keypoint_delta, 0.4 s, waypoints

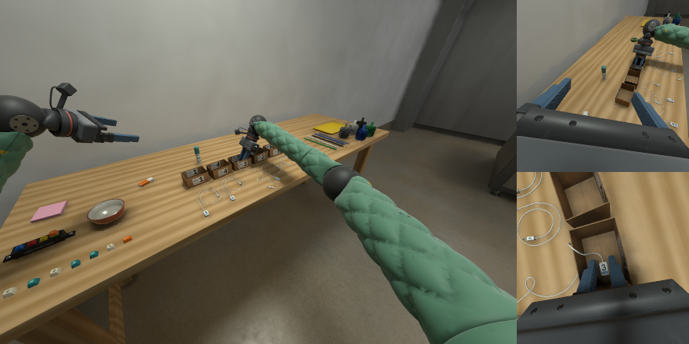R -86 444 796, -41 87 -27, -54 1 84, 22. L -440 191 544, 37 42 83, 82 27 -50, 110. Camera 469, 0 54 84, 100 0 0

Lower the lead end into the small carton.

R503475499500499501500499501 L500500500500500500500500500
